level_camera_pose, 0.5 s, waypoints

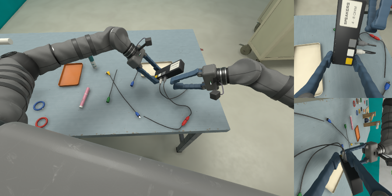R 120 461 360, -84 50 21, -48 -87 12, 19. L 49 512 449, 69 70 -16, -24 2 -97, 56. Camera 612, 0 85 53, 100 0 0
R530615340416550521452413512019 L512628362569570484476502403056

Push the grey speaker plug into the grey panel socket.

R549614337430569518436428528031 L511627358559580487507479403046
